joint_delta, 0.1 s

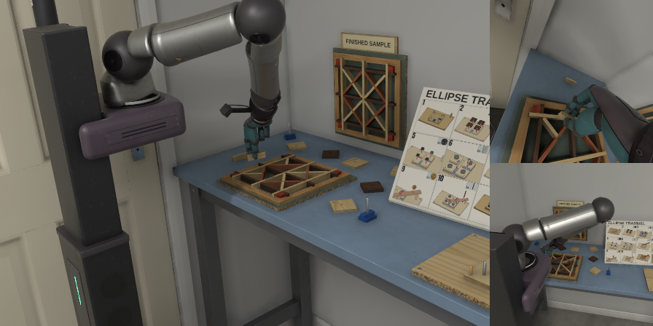R joints 63 77 52 118 -57 14 -49, 416 37 961, 3 6 -100, 39 92 6, 3, tips 15 37 124, 24 54 126, 7 55 125, -10 43 56, -22 41 51. Torso joints 888. Base. Camera -475 -1225 1508, 53 78 -35, 81 -59 -8

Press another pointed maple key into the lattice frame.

R483437431516520383583497t503516495i498492497m499493497r500500500l501499501
